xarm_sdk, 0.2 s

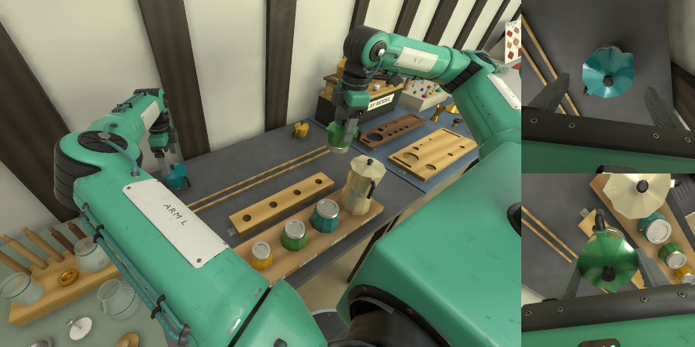R 454 -184 274, 0 0 -100, -86 51 0, 72. L 788 235 121, 0 1 -100, 88 -48 -1, 102. Base. Camera 109 314 619, 62 -40 -68, -55 -84 0
right.set_servo_cartesian([453.8, -183.5, 273.9, -179.8, 0.2, -120.7])
right.set_gripper_position(560)
left.set_servo_cartesian([788.3, 235.5, 121.4, -179.6, -0.2, 61.6])
left.set_gripper_position(789)
base.move(0.0, 0.0, 0.0)

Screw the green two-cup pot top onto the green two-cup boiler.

right.set_servo_cartesian([445.8, -165.5, 274.0, -179.9, 0.6, -110.7])
right.set_gripper_position(484)
left.set_servo_cartesian([788.2, 235.3, 121.6, -179.6, -0.2, 61.6])
base.move(0.1, -0.1, 0.0)
